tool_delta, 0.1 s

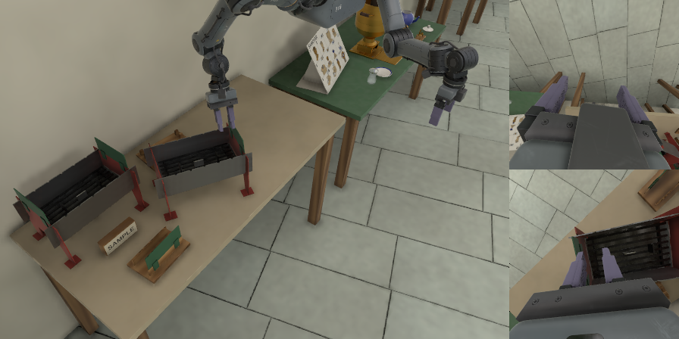R -101 889 1105, 13 93 -35, -93 0 -36, 32. L 631 866 1133, 0 100 0, -68 0 -74, 94. Base. Camera 1937, 0 71 71, 100 1 0

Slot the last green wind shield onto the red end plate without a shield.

R500500500 L500500500500500500500 B516454488
